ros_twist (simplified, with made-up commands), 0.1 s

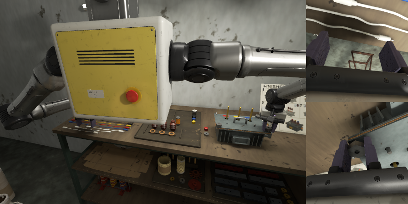R 331 -617 128, 0 0 -100, 31 95 0, 27. L 310 440 60, 0 0 -100, 0 -100 0, 94. Base. Camera -451 -207 573, 90 22 -38, 22 -97 -4

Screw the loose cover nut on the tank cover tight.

right_twist: {linear: {x: 0.000, y: 0.000, z: 0.000}, angular: {x: -0.01, y: -0.01, z: -2.15}}
right_gripper: {position: 0.000}
left_twist: {linear: {x: 0.000, y: 0.000, z: 0.000}, angular: {x: 0.00, y: 0.00, z: 0.00}}
left_gripper: {position: 0.094}
cmd_vel: {linear: {x: 0.000, y: 0.000}, angular: {z: 0.00}}
